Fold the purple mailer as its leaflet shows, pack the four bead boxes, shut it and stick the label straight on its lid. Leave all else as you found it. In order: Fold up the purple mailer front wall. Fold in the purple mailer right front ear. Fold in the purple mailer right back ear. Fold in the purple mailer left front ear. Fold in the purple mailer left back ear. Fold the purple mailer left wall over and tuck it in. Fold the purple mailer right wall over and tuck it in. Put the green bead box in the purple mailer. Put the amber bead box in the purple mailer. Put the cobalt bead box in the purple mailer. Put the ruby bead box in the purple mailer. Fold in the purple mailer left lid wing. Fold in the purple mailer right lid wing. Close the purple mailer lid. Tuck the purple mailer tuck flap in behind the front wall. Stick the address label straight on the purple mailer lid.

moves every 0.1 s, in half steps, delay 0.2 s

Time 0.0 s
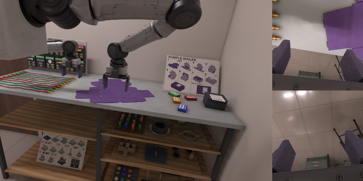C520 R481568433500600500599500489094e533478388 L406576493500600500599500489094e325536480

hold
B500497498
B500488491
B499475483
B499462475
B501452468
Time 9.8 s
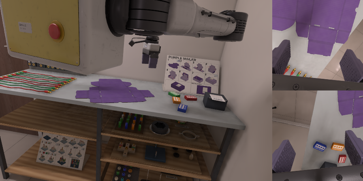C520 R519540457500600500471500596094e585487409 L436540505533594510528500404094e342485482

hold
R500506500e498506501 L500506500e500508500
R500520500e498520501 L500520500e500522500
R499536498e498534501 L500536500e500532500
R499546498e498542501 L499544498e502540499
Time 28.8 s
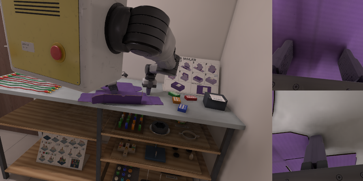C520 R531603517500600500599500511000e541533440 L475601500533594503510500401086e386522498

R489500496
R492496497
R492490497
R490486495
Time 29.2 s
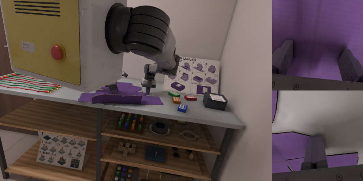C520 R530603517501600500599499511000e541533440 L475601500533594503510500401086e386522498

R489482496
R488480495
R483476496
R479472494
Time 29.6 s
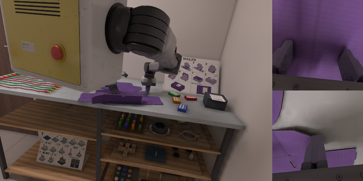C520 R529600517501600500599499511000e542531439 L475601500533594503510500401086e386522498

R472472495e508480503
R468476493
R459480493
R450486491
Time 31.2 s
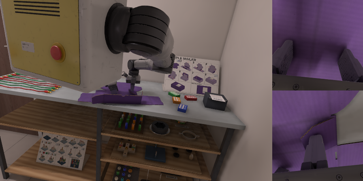C520 R501598514500600500599500511000e536531442 L475601500533594503510500401086e386522498

R502488499
R506466498500500500540e517476504
R509448498500500500540
R509442498500500500540
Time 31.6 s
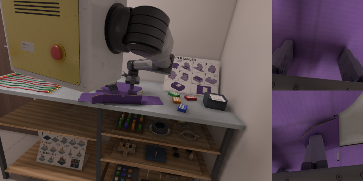C520 R501598514500600500599500511000e535532442 L475601500533594503510500401086e386522498

R509442498500500500540
R509448498500500500540
R506468498500500500540
R502490499499500498540
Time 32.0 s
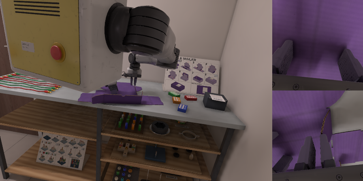C520 R503585514500600501599500511017e540525443 L475601500533594503510500401086e386522498

R499502498497500500540
R500502497498500501540
R502502496500500500537
hold
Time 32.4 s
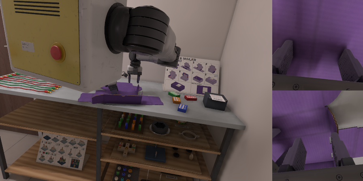C520 R503583514500600500599500511053e541523443 L475601500533594503510500401086e386522498

hold
hold
hold
R496502490503484503500 L495496494
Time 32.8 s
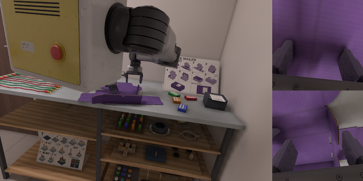C520 R503583514501600500599499511086e541523443 L475601500533594503510500401086e386522498

R494502481504468505500 L489470491498500501460
R493502477504462505500 L477442480500500506460e478458506
R493500482504462505500e523494490 L464428468499500511460
R493500482504462507500 L455434449499500514460
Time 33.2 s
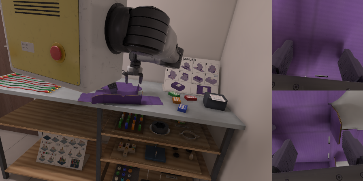C520 R502583511498600502596501526086e544524441 L473597498532595503510499401086e385520499

R493502480504462507500 L450446430499500517460
R490504477504464505500 L453456419499500517460
R490502479504464505500 L459462413497500515460
R491504481504462505500 L475474408497500515460e524486506
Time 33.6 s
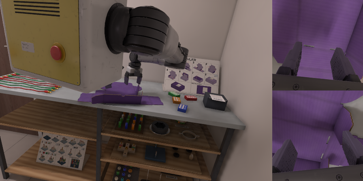C520 R501583507493600504585504553086e549524439 L463583486522598503511500401051e378511499

R491506481502462506500 L491488402497500518462
R490508482502464506500 L506496397497500518500
R488510484505464506500 L513506399497500515500
R488512486505462506500 L512530413498500513500
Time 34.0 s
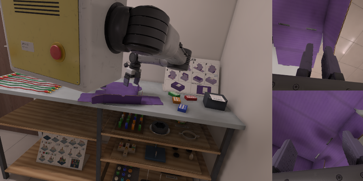C520 R499584503488599504566505575086e552525437 L459579466510600501511500401015e383508500

R488514489504462505500 L510554433498500513500
R486514493504464505500 L505570464e545552490
R485516495504464507500 L500576494e512546490
R485518497504462507500 L497570508e498536491
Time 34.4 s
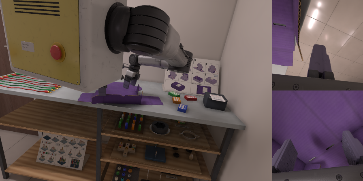C520 R496586500483599503542504591086e553527435 L462587449500600500511500401000e401517500

R487520498504462505500 L498554507e498530491
R490520498504462505500 L501528504
R490520498505464506500
R489522499505466506500 L498500501
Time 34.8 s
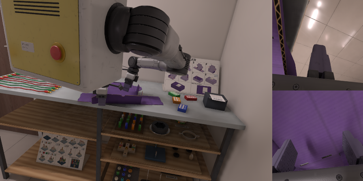C520 R493590499478598500514503599086e552530435 L461600449500600500511500401000e402525498

R492528499504470505500
R496536498501482502500e486514502
R499542498500494500500e487514501
R499534498
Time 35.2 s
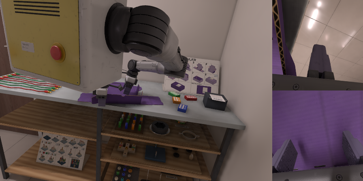C520 R491596499475597497490500599086e549533435 L461600450500600500511500401000e402526498

R500522500
R501514502
R501518502
hold
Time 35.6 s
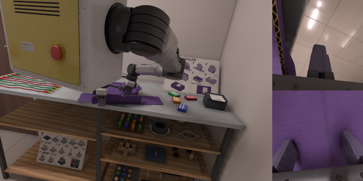C520 R491602499475597497489500599086e547536435 L461600450500600500511500401000e402526498

hold
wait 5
L473498518
L451498535
L448500540
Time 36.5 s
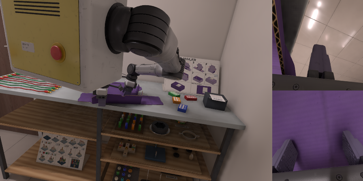C520 R491602499475597497489500599086e547536435 L462600450500600500511500401000e402526498

L459500538
L472500538
L479500537
L486500536
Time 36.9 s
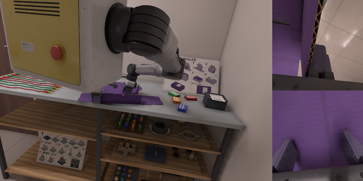C520 R491602499475597497489500599086e547536435 L452600458500600500511500401000e389522499

L490500535
R500518497 L499500535e494482502
L507500539
L517500541
